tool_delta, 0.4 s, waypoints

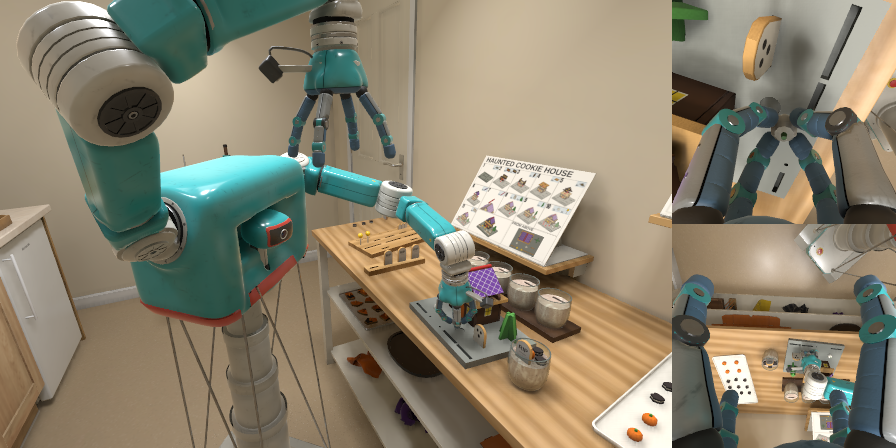R 1 67 501, 0 100 0, 35 0 94, 126, tips 0 -73 123, 72 0 123, 0 72 123, -72 0 123. L 279 536 750, 13 98 13, -21 15 -97, 17, tips 0 16 123, 15 0 123, 0 -15 124, -15 0 123. Base. Camera 598, -2 33 94, 100 5 0

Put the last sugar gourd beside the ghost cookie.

R500500500500500500500 L507490519500500500485t500495498i492500496m498510496r506500498 B500500500
